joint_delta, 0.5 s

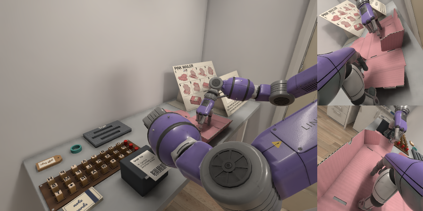R joints 60 22 -34 72 71 -82 -67, 505 -96 17, -4 0 -100, 2 100 0, 45, tips 16 6 125, 15 89 126, 6 44 73, -10 40 65. L joints 59 44 -47 83 89 -55 -54, 517 164 30, 6 -12 -99, -38 91 -14, 28, tips 16 -17 107, 16 -77 108, 6 -44 74, -10 -40 66. Torso joints 461. Base. Camera 177 614 449, 62 -68 -39, -73 -68 1

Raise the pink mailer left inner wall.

R497496497479499506484507t499496499i500505500m500500499r500500500 L518484486541459499575497t504497498i500499500m500500500r500500500 T499 B500500500
